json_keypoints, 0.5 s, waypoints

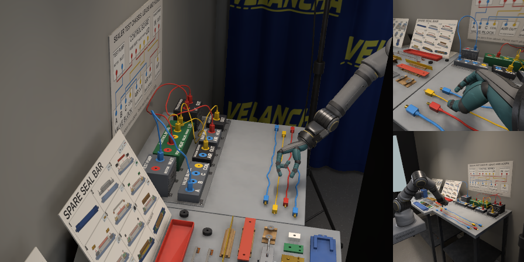R 469 89 76, 0 65 -76, 100 3 3, 12, tips 12 22 104, 13 56 106, 5 36 62. Base. Camera 482 1643 969, 15 -88 -44, -98 -19 3
{"arm": {"points": [468.3, 10.7, 166.9, 452.5, 88.3, 75.3, 484.7, 89.3, 76.2], "thumb": [12.5, 21.5, 104.4], "index": [13.1, 56.4, 105.7], "middle": [5.3, 36.3, 62.0]}, "base": [0.0, 0.0, 0.000]}

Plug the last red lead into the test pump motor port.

{"arm": {"points": [460.0, 15.7, 126.8, 443.7, 100.1, 41.6, 476.2, 100.3, 41.6], "thumb": [12.1, 21.3, 104.3], "index": [12.9, 56.2, 105.7], "middle": [5.3, 36.3, 62.1]}, "base": [-0.1, 0.1, 0.000]}
